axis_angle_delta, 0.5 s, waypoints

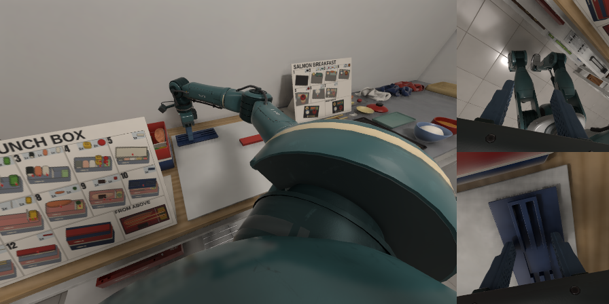R 568 -420 37, 0 1 -100, 85 -52 0, 48. L 282 234 221, -4 -27 -96, -12 -95 27, 50. Base. Head -53 42. Camera 79 -67 444, 45 -59 -67, -80 -60 0

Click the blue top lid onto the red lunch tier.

right position: 0.0 0.0 -0.7; rotation: -0.48 -0.44 0.76 0.1; gripper: 0.8
left position: 0.0 0.0 0.0
base: 0.0 0.0 0.0
